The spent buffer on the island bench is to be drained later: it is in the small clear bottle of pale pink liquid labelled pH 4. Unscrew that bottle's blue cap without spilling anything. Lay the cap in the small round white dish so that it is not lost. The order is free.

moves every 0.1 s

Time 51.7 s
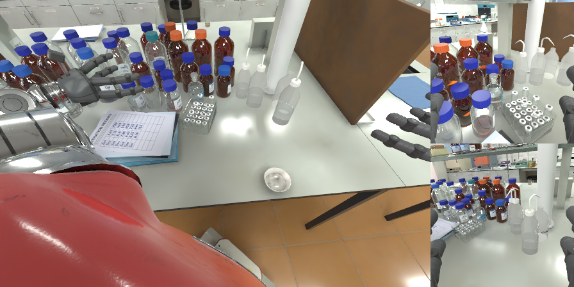C553 R590555310450507586586508550126t518426647i518574647m482574647r482426647e615595191 L436567365570507571571501430126t518574647i518426647m482426647r482574647e417615265

R500499500 L500499500
L500500500
R500500500e497497498 Le504496497
Re494494496 Le507492495
R499499499e492491494 Le509489493
Re491491494 Le510488493
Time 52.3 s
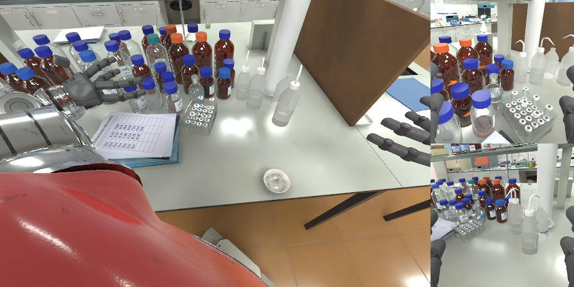C553 R590559311450507586586508550126t518426647i518574647m482574647r482426647e613597190 L436571366570507571571501430126t518574647i518426647m482426647r482574647e420616264

R500499500e492490495 Le509487493
R500499500e493492496 L500499499e507489494
Re496494497 Le505493497
hold
hold
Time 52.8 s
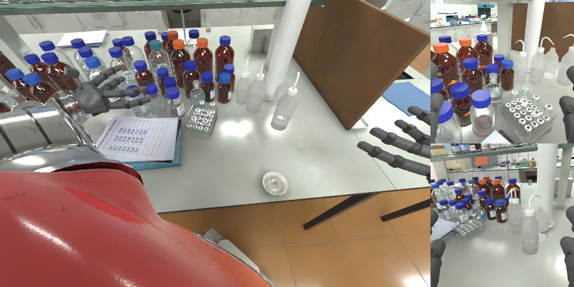C553 R591565312450507586586508550126t518426647i518574647m482574647r482426647e611599189 L437577366570507571571501430126t518574647i518426647m482426647r482574647e424618262

hold
hold
L499498500
hold
Le491495492
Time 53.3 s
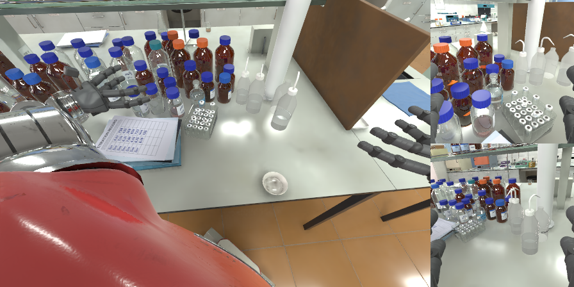C553 R591565312450507586586508550126t518426647i518574647m482574647r482426647e611599189 L437577367570507571571501430126t518574647i518426647m482426647r482574647e424618262

Le481489484
Le476486482
Le476485483
Le477484484
Le477483485
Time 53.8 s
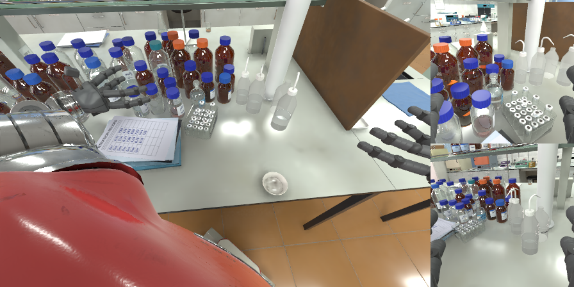C553 R591565312450507586586508550126t518426647i518574647m482574647r482426647e611599189 L437577367570507571571501430126t518574647i518426647m482426647r482574647e412611254

Le477482486
R499498500499500500500t500502500i500498500m500498500r500502500 Lt500498500i500502500m500502500r500498500e480484488
R495498502496500500500t500505500i500495500m500495500r500505500 L501502501500499500500t500494500i500506500m500506500r500494500
R490499505493500499500t500509500i500492500m500492500r500508500 L503506502499497500500t500491500i500509500m500509500r500491500
R484500509489501498500t500510500i500490500m500490500r500510500 L504510504499495501500t500490500i500510500m500510500r500490500
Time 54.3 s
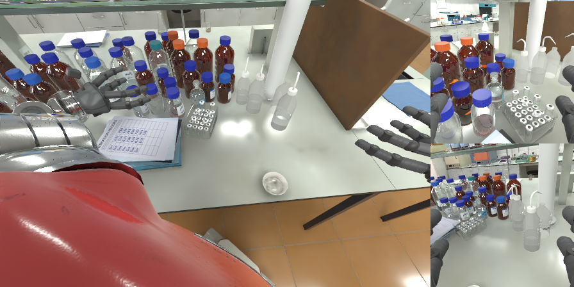C553 R589565313450512586586510549121t518432647i518568647m482568647r482432647e613597190 L437578367568508572573501431120t518568647i518432647m482432647r482568647e405605249

R478499512484501498500t500510500i500490500m500490500r500510500 L505513506499495501500t500490500i500510500m500510500r500490500
R473499515480502498500t500507500i500489500m500489500r500511500 L506516507498493501500t500493500i500510500m500510500r500490500
R470500517477503497500t500506500i500489500m500489500r500511500 L507520508497492501500t500495500i500511500m500511500r500489500e508503493
R469500517477504496500t500505500i500489500m500489500r500511500 L508520509497492501500t500495500i500504500m500504500r500496500
R468500518476505496500t500506500i500489500m500489500r500511500 L508521509497492501500t500494500i500504500m500504500r500496500
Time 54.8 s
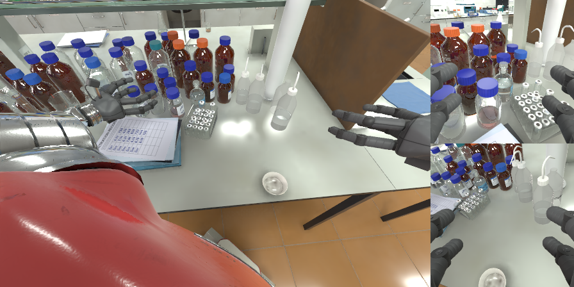C553 R575567321455544577589522539091t518444647i518552647m482552647r482448647e620586210 L440588371559512580581500441093t518556647i518447647m482447647r482553647e409607246

R467501518476505496500t500507500i500489500m500489500r500511500 L508521509498491501500t500500501i500507500m500507500r500493500
R468501518477506496500t500508500i500490500m500490500r500510500 L507520508498491502500t500488500i500526498m500526498r500474498
R468502518477507495500t500508500i500496500m500496500r500504500 L508520508498492501500t500501500i500501500m500501500r500499500
R467503518477507494500t500508500i500497500m500497500r500503500 L507520509497492501500t500499499i500494500m500494500r500506500
R467504518478507494500t500497500 L507521509497491501500t500500499i500490500m500490500r500510500
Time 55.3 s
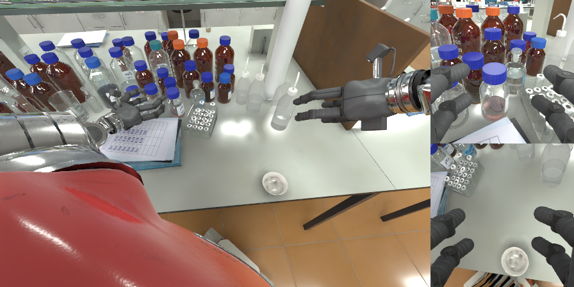C553 R558570330468577555595527517069t518456647i518541647m482541647r482459647e615571243 L444600377545516588589499454080t518551647i518455647m482455647r482545647e419612246

R468505519478508494500t500506499i500483497m500483497r500517497 L508520509498491501500t500500499i500494500m500494500r500506500
R468507518479508493500t500502500i500499500m500499500r500501500 L507520509498492501500i500497500m500497500r500503500
R467509518479508492500t500504500i500502500m500502500r500498500e464465544 L507520509497492501500
R469512517480509492500t500503500i500503501m500503501r500497501e466459538 L506520509498491501500
R472514516480510491500t500502500i500504500m500504500r500496500e462459534 L507520509498492501500
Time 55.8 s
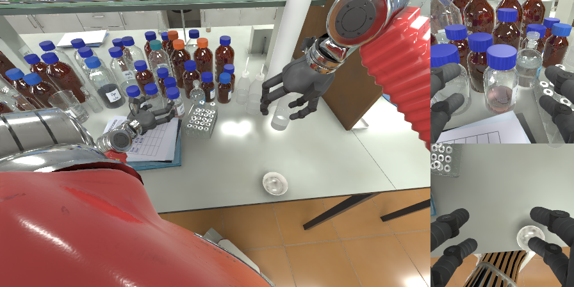C553 R541576339486596523599515493061t518459647i518537647m482537647r482463647e596553268 L448612382530521593595499470086t518551646i518449647m482449647r482551647e437619248

R478516513483508492500i500502500m500502500r500498500e465467525 L505518508498495501500
R483516509487506493500e469474519 L504514507499497501500
R491514505491505495500e478484512 L502510505
R497510502494504497500e486492507 L501506503
R499505500497502498500e493498503 L500502501
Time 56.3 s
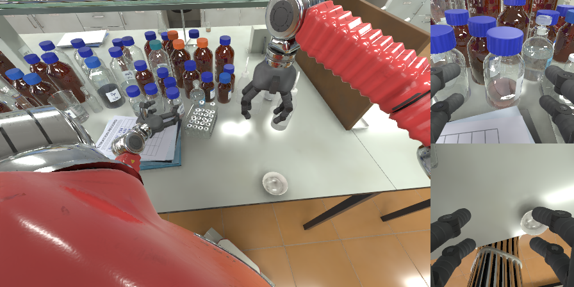C553 R534584343499600501598501480062t518461647i518538647m482538647r482462647e582541277 L449619386525523594597500475086t518551646i518449647m482449647r482551647e443621250

R499500500 L500500500
hold
hold
hold
hold
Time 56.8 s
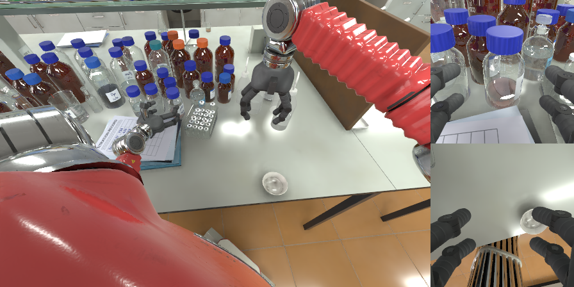C553 R534584343500600500598500480062t518461647i518538647m482538647r482462647e581540277 L449620386525523594597500475086t518551646i518449647m482449647r482551647e443621250

R500498499 L499497499
hold
R499498499
R499498499
hold
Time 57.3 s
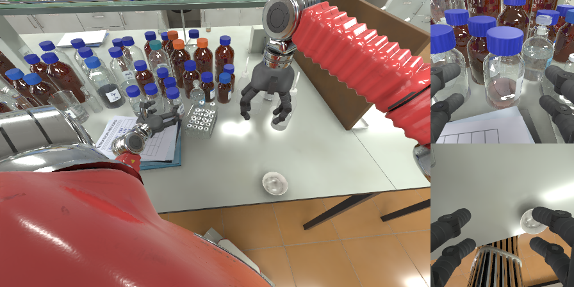C553 R534584342500600500598500480062t518461647i518538647m482538647r482462647e581540277 L449619386525523594597500475086t518551646i518449647m482449647r482551647e443621250

Lt500498501
L502504505t500496501i500503500m500503500r500497500
L504512512t500495500i500505500m500505500r500495500
L506517520t500487499i500517499m500517499r500483499
R500499500 L508519526t500499500i500501500m500501500r500499500
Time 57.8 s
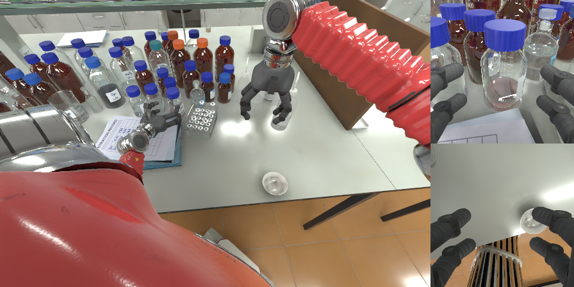C553 R534584342500600500598500480062t518461647i518538647m482538647r482462647e581540277 L451624391525522594597500475073t518544647i518455647m482455647r482545647e443622254

L508515528t500497500i500508500m500508500r500492500
L508510527t500506500i500493500m500493500r500507500
L506505522
L504502515t500500499i500500499m500500499r500500499
L502501509t500494500i500507500m500507500r500493500
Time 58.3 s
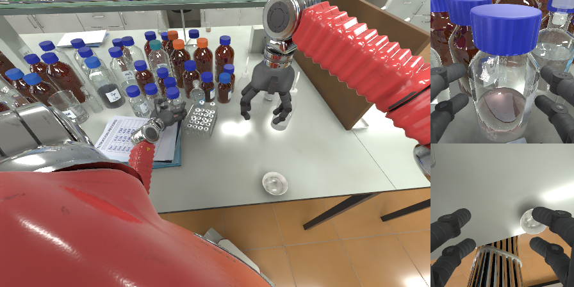C553 R534584343500600500598500480062t518461647i518538647m482538647r482462647e581540277 L454630404525522594597500475075t518546646i518455647m482455647r482545647e445623266

L501500504t500491500i500511500m500511500r500489500
Lt500489500i500505500m500505500r500499500
Lt500499500i500501500m500501500r500499500
Lt500487498i500520496m500521496r500479496
Lt500474493i500539488m500540488r500460488
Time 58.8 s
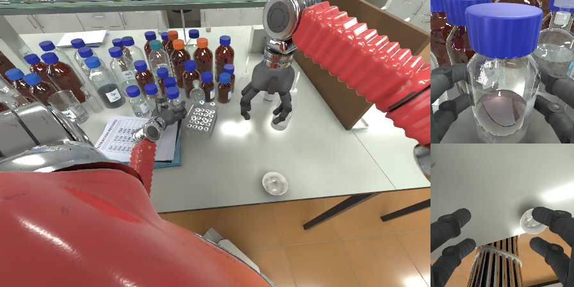C553 R534584343500600500598500480062t518461647i518538647m482538647r482462647e581540277 L455630405525523594597501475063t518540647i518461646m482460646r482540646e445623267

Lt500465489i500549480m500550480r500451481
Li500547481m500548481
hold
L499494500m500548481
L499487500t500467490
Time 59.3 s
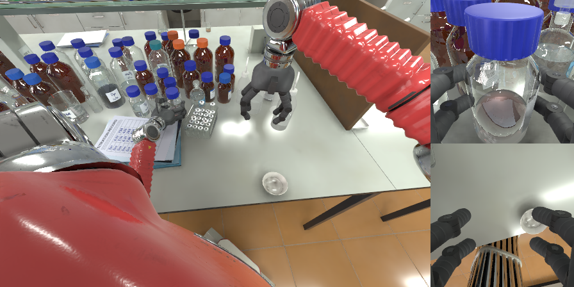C553 R534584343500600500598500480062t518461647i518538647m482538647r482462647e581540277 L455630405525523594597500475060t519538646i518463646m482461646r482538646e445623268

L500475499
L500465498e512501505
L498463493e510501502
L496472486e504500494
L492484473e497499478
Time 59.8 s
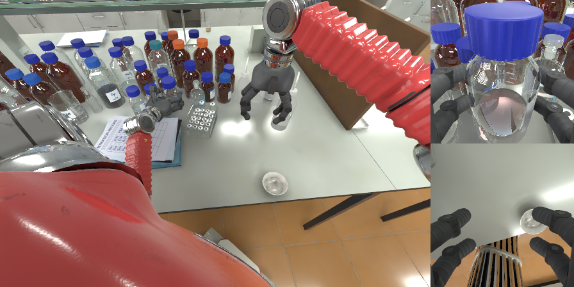C553 R534584342500600500598500480062t518461647i518538647m482538647r482462647e581540277 L454615402525523594597500475060t519538646i518463646m482461646r482538646e449624268

L489492460
L486496449
L484498443
L486499442501502499500
L492499445501506499500e471471441
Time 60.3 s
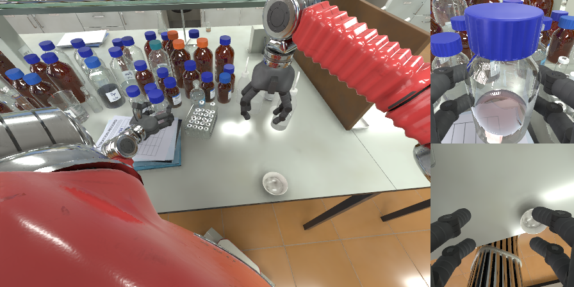C553 R534584343500600500598500480062t518461647i518538647m482538647r482462647e581540277 L447613375526522594597500474060t519538646i518463646m482461646r482538646e441617240

L503499452500509500500e470470451
L515499462500511500500
L530500471500515500500
L543501480500519500500
L552501486500523500500
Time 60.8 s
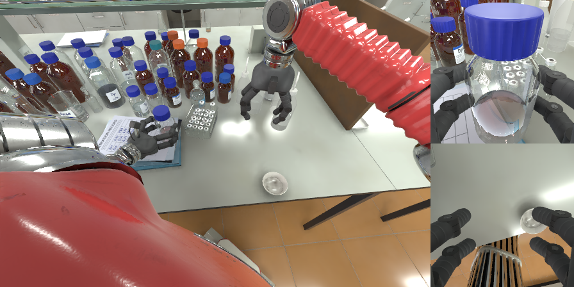C553 R534584343500600500598500480062t518461647i518538647m482538647r482462647e581540278 L460614356547523585587500451060t519538646i518463646m482461646r482538646e426605224

L558501489500527500500e469502527
L561501490500531500500e470507540
L562501491500531500500
L562501491500530500500
L563501491500530500500
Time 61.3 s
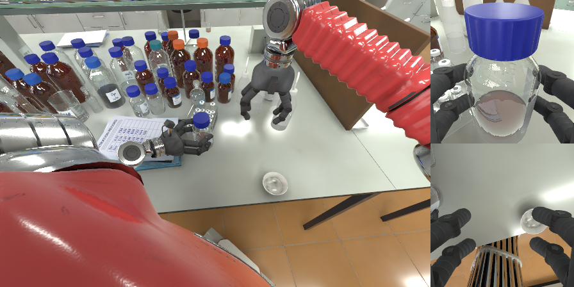C553 R534584343500600500598500480062t518461647i518538647m482538647r482462647e581540277 L493615350584523550551500414060t519538646i518463646m482461646r482538646e414609244

L563500491500527500500
L564500491500524500500
L558500491500518500500e522516544
L552500491500512500500
L541500493500507500500
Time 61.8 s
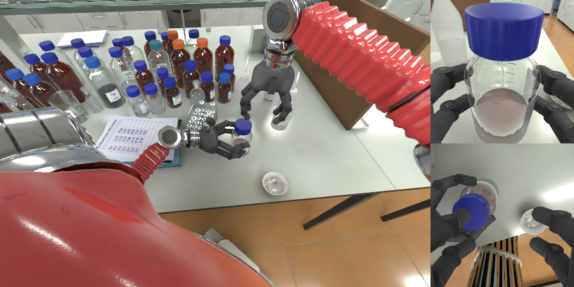C553 R534584343500600500598500480062t518461647i518538647m482538647r482462647e581540277 L525617344596522516516500401060t519538646i518463646m482461646r482538646e420617270

L529499495
L514498497
L505498498
hold
hold
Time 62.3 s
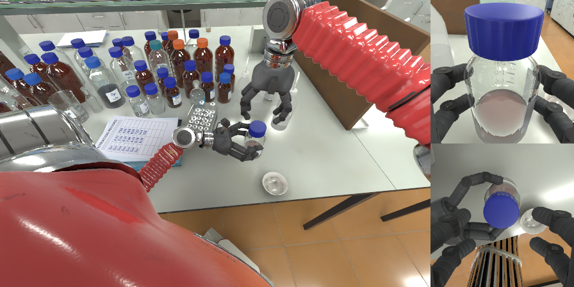C553 R534584343500600500598500480062t518461647i518538647m482538647r482462647e581540277 L533617343597522513513500401060t519538646i518463646m482461646r482538646e425619273

R499506500500501500500t500502500i500498500m500498500r500502500e501498500
R498513500500502500500t500503500i500496500m500496500r500504500e502498499
R499517500500502500500t500509499i500487498m500487498r500513498e502502499
R499519499500502500500t500502500i500499500m500499500r500501500
R499519499500502500500 L500498500
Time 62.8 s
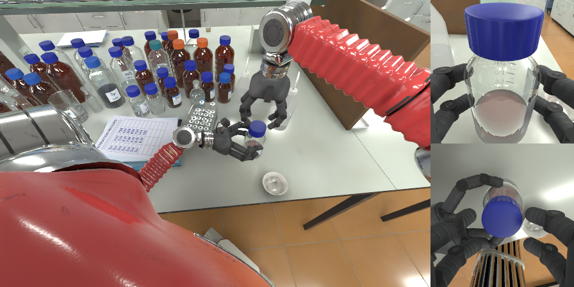C553 R533591343500600500597499477048t518467646i518531646m482531646r482469646e581541277 L533617343597522513513500401060t519538646i518463646m482461646r482538646e425619273

R499516499500502500500
R499511499
R500507499t500502500i500498500m500498500r500502500
R500503500t500506500i500494500m500494500r500506500
Rt500509500i500491500m500491500r500509500
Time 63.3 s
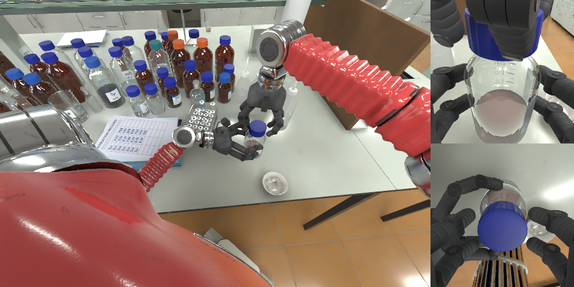C553 R533597343500600500597499475051t518467647i518534647m482534647r482466647e581545277 L533616343597522513513500401060t519538646i518463646m482461646r482538646e425619273

Rt500511500i500489500m500489500r500511500
Rt500505499i500493499m500493499r500507499
Rt500514496i500479494m500480494r500520494
Rt500523490i500466485m500467486r500532486
Rt500525490i500465484m500466485r500533485
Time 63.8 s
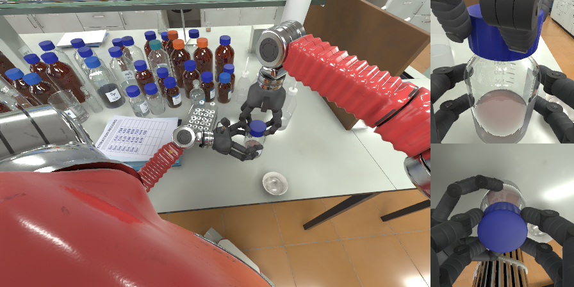C553 R533598343500600500597499475036t519474646i518526646m482525646r482475646e581545277 L533616343597522513513500401060t519538646i518463646m482461646r482538646e425619273

Rt500519493i500473489m500474490r500526490
R499498499501499500500t499518494i500474490m500475491r500524491
R499498499501491500500t499520493i500470488m500472489r500527489
R500498499500480500500t499519493i500472489m500474490r500525490
R500498500499465500500t499518493
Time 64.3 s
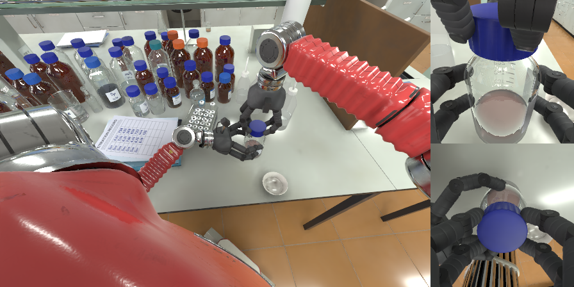C553 R533598343501600500599499489035t519475646i518526646m482524646r482475646e582545277 L533616343597522514514500401060t519539646i518463646m482462646r482538646e425619273

R499498500500451500500t499521492i500469487m500472488r500529488e500494501
R499498499500443500500t499523491i500466485m500469486r500532486
R499497499500443501500t499524490i500464484m500467485r500533485
R499498500500443501500
R499498500500444500500e501496499
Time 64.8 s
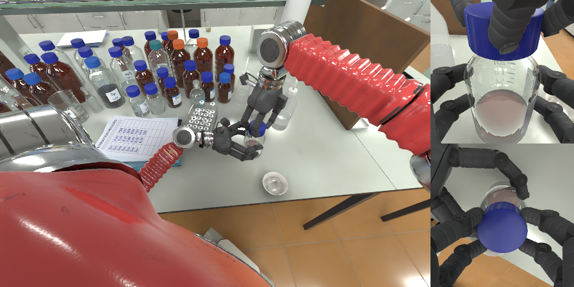C553 R533598343500600500565500576035t520475646i518526646m482524646r482476645e582543277 L533616343597522513514500401059t519538646i518463646m482462646r482538646e425619273

R499497499500444500500r500532486
R499497499500443500500
R499498499500444501500
R499498500500444501500e501495500
R499497500500445500500
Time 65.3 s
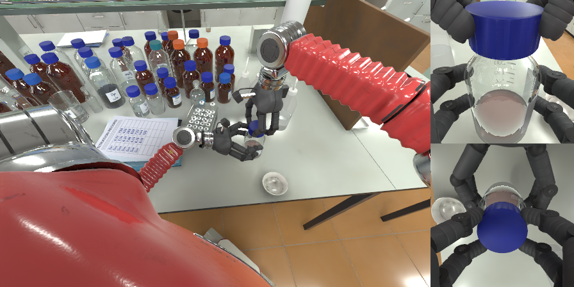C553 R534598343500600500467500594035t520475646i518526646m482524646r482476645e582541277 L533617343597522513513500401059t519538646i518463646m482462646r482538646e425619273

R498497499500445500500
R498498499500443501500
R499498499500444501500
R499497499500443501500e502497499
R499497498500443500500i501464483m501467485r501532486
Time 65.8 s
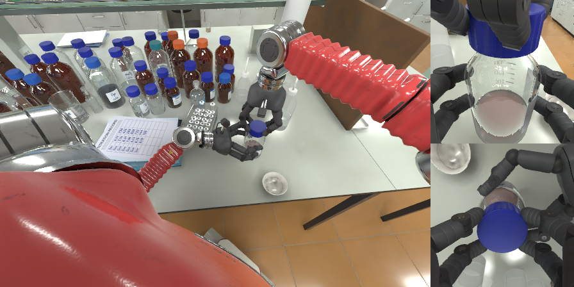C553 R533597343501600500402501519035t520475646i518526646m482524646r482476645e582540277 L533617343597522513513501401060t519539646i518463646m482462646r482538646e425619273

R499497499500445500500
R499497499500444501500e502498499
R499497499500443501500
R499497499500444501500
R499497499499445501500t498524490i501463483m501467485r501532486e501498499
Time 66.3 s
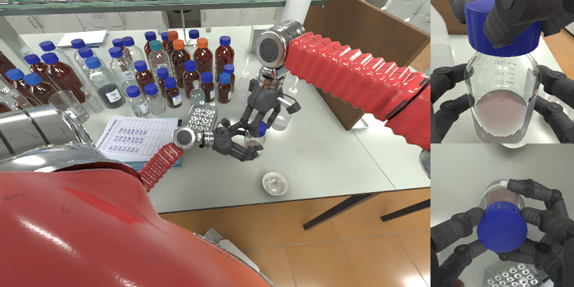C553 R533597343501600500434501425035t520475646i518526646m482524646r482476645e582540277 L533617343597523513513500401060t519539646i518463646m482462646r482538646e425619273

R500497499499446500500i501463483m501467485r501532486
R500496499500450500500i501463483m501467485r501533486
R499496498500460501500i501463483m501467485r501533486
R500495499500477501500t499525490i501463483m501467485r501533486
R500495499500492500500i501463483m501466485r501533486
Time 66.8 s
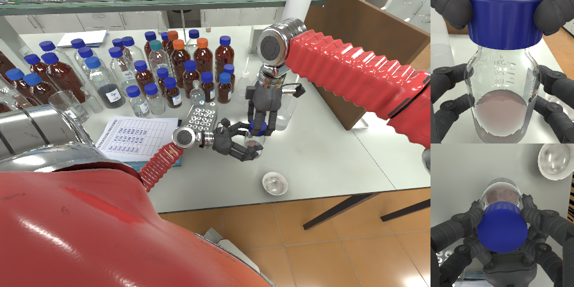C553 R533596343500600500505500400035t519475646i518526646m482524646r482476645e582539277 L533617343597523513513500401059t519538646i518463646m482462646r482538646e425619273

Rt499522491i502466485m502470487r502529488
Rt498517495i502473490m502477492r502522493
Ri502473490m502477492r502522493
Rt498517494i502473490m502477492r502522492
R500497500i502474490m502477492r502523492
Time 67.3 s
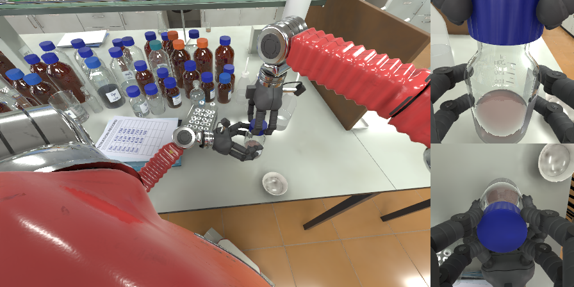C553 R533596343500600500506500400036t519474646i518526646m482524646r482475646e582538277 L533617343597522513513500401059t519538646i518463646m482462646r482538646e425619273

R500492500i502474490m502478492r502523492
R499487499i502474490m502478492r502522492e500490500
R500480498i502474490m502478492r502522492
R502475496i502474490m502478492r502522492 L498498499i501547483r501453482
R505479491i502474490m502478492r502522492 L491499501
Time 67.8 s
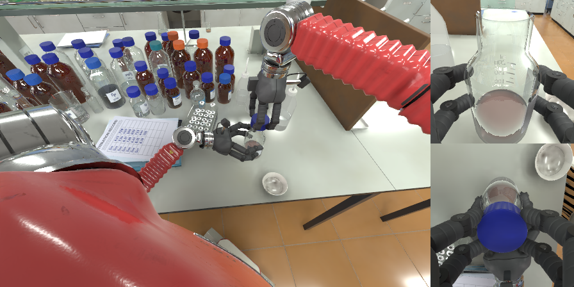C553 R534588342500600500506500400036t519474646i518526646m482525646r482475646e583534277 L533617343597522513513500401059t519538646i518463646m482462646r482538646e425619273

R509488485i502474490m502478492r502523492 L482498503500499500500
R514498478i502474490m502478492r502523492 L469497505500496500500e482495488
R518507472i502474490m502478492r502523492 L456496506500493500500e478492478
R521516466i502474490m502478492r502522492 L444496507500487500500
R522522464t499520492i502471488m502474490r502526490e535512477 L438496509500482500500
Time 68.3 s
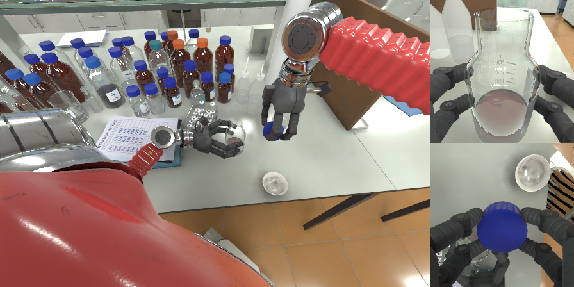C553 R542589330500600501506501400036t519474646i518526646m482525646r482475646e597535269 L514616346594523524525500403060t519538646i518463646m482462646r482538646e415614263

R520528467t499518494i502474490m502478492r502522492e530514478 L438497509500477500500
R519533471t499520492i502471488m502474490r502526490 L436497509500472500500
R514536477t499519493i502472489m502476491r502524491 L437496509501470500500
R511540482t499518494i502474490m502477492r502523492 L436496509501469500500e521487444
R507538489i502474490m502477492r502523492 L437496509500469500500
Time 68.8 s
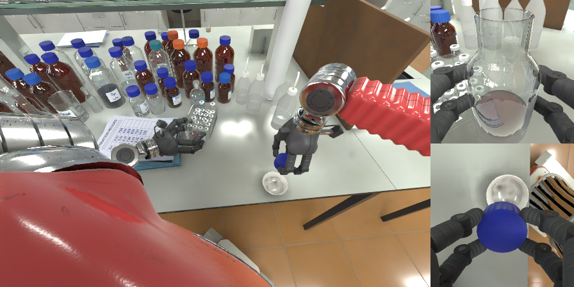C553 R551607316500600500506500400036t519474646i518526646m482524646r482475646e610545259 L480615352572523565567500426060t519538646i518463646m482462646r482538646e415606235

R505535493i502474490m502477492r502523492 L437497510500469499500
R502526496i502474490m502477492r502523492 L442497513500472499500
R500515499i502474490m502477492r502523492 L449497516500477500500
R500507500i502474490m502477492r502523492 L462497524500482500500
Ri502474490m502477492r502523492 L474498533500486500500
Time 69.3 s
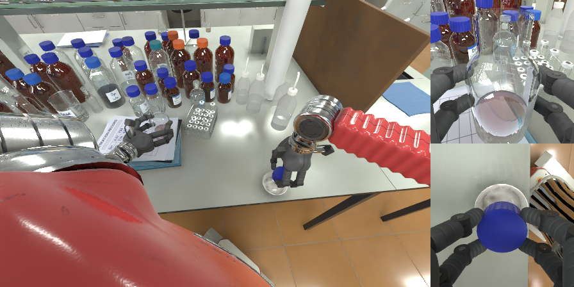C553 R552620314500600500506500400036t519474646i518526646m482524646r482475646e610552257 L450614361536523591593500463060t519538646i518463646m482462646r482538646e430607226

Ri502474490m502477492r502523492 L491498543500489500500
Ri502474490m502477492r502523492 L503498552500492500500e539533555
Ri502474490m502477492r502523492 L512498559500495500500e534529564
Ri502474490m502477492r502523492 L516498561e525521566
Ri502474490m502477492r502523492 L515499555e518513559
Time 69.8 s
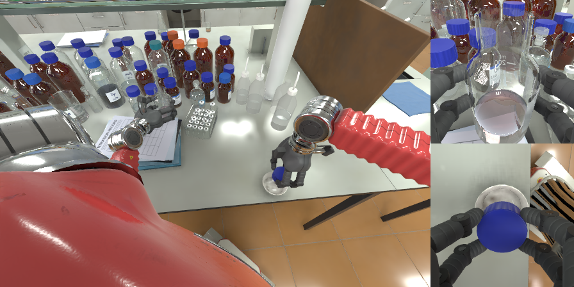C553 R552620314500600500506500400036t519474646i518526646m482524646r482475646e610552257 L450614389525523594597500475060t519538646i518463646m482462646r482538646e445622255

Ri502474490m502477492r502523492 L513500545e513507547
Ri502474490m502477492r502523492 L511508532e508503531
Ri502474490m502477492r502523492 L507516520e503501516
Ri502474490m502477492r502523492 L504520509e499500504
Ri502474490m502477492r502523492 L502517503e497500499
